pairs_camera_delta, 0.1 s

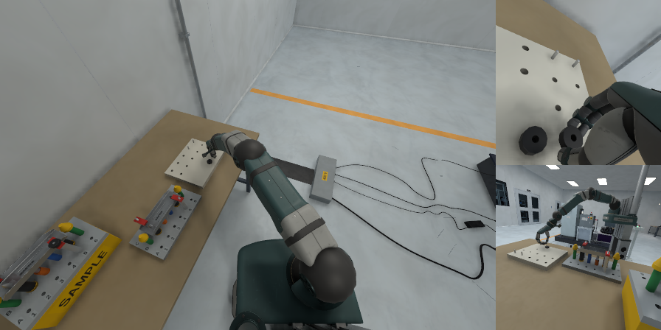R -207 -65 1078, 0 59 81, -49 -70 51, 25, tips 16 26 124, 24 66 125, 6 66 125. Base. Head 0 54. Camera 898, 0 -59 -81

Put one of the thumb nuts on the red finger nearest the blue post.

position x=-12 y=+15 z=-37 rotation rx=+0.0 ry=-1.2 rz=-1.6 grip=-15 thumb thumb_x=+1 thumb_y=+12 thumb_z=-3 index index_x=-1 index_y=-4 index_z=-1 middle middle_x=+0 middle_y=-5 middle_z=-2 | base forward=+0 left=+0 turn_left=+0.0
